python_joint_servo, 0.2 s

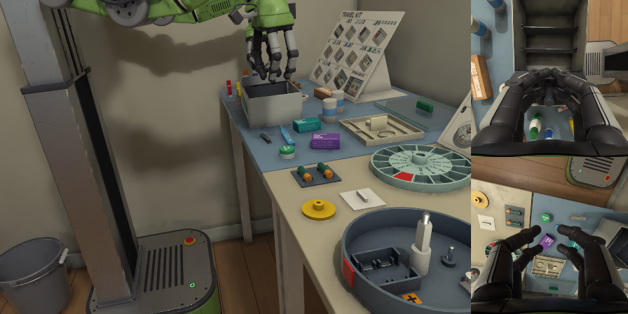R joints 22 -28 87 53 121 147 -4, 434 -340 997, 0 0 -100, -22 97 0, 24, tips 18 -20 147, 18 20 147, -18 20 147, -18 -19 146. L joints -7 -15 72 45 65 -124 50, 496 56 938, -3 -36 -93, -100 8 0, 0, tips 19 8 146, 18 -5 146, -18 -12 146, -18 11 146. Torso joints 785. Base. Camera 247 -1069 1147, 10 91 -41, 98 -16 -11
right.servo_j([0.386, -0.496, 1.527, 0.928, 2.116, 2.560, -0.069])
right.gripper.move(0.024)
right.move_thumb(0.018, -0.020, 0.147)
right.move_index(0.018, 0.020, 0.147)
right.move_middle(-0.018, 0.020, 0.147)
right.move_ring(-0.018, -0.019, 0.146)
left.servo_j([-0.119, -0.262, 1.258, 0.778, 1.132, -2.163, 0.867])
left.gripper.move(0.000)
left.move_thumb(0.019, 0.008, 0.146)
left.move_index(0.018, -0.005, 0.146)
left.move_middle(-0.018, -0.012, 0.146)
left.move_ring(-0.018, 0.011, 0.146)
torso.move(0.785)
base.move(0.000, 0.000, 0.000)

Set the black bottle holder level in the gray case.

right.servo_j([0.386, -0.495, 1.526, 0.928, 2.116, 2.559, -0.069])
right.gripper.move(0.025)
right.move_thumb(0.018, -0.021, 0.146)
right.move_ring(-0.018, -0.020, 0.146)
left.servo_j([-0.223, -0.245, 1.278, 0.768, 0.990, -2.195, 0.965])
left.move_thumb(0.019, 0.006, 0.145)
left.move_index(0.018, -0.002, 0.144)
left.move_middle(-0.018, 0.002, 0.140)
left.move_ring(-0.018, -0.004, 0.140)
